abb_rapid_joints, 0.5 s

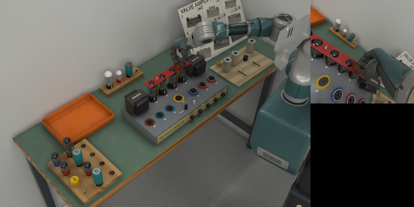R joints 90 56 -87 108 57 -73 63, 594 -195 182, 3 0 -100, 99 -12 2, 9, tips 15 36 124, 24 61 126, 6 59 125, -10 41 62, -22 39 57. Torso joints 659. Base. Camera -107 866 1175, 44 -56 -70, -79 -62 0
MoveAbsJ [89.8,55.7,-87.0,107.6,57.0,-73.2,63.3], vmax, fine, tool0;
g_MoveTo 9.1;
Set_thumb [14.8,35.9,124.0];
Set_index [24.4,61.0,125.6];
Set_middle [5.8,58.9,124.7];
Set_ring [-9.8,41.4,62.0];
Set_little [-21.5,39.4,56.7];
Set_torso [659.4];
Set_base [0.0,0.0,0.0];

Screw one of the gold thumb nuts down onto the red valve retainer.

MoveAbsJ [89.7,55.7,-87.0,107.3,57.1,-72.9,62.9], vmax, fine, tool0;
g_MoveTo 8.7;
Set_thumb [15.1,34.5,124.7];
Set_index [23.0,57.2,125.5];
Set_middle [5.5,59.4,125.5];
Set_ring [-9.8,41.4,64.9];
Set_little [-20.7,39.4,59.3];
Set_base [-0.1,0.3,0.0];
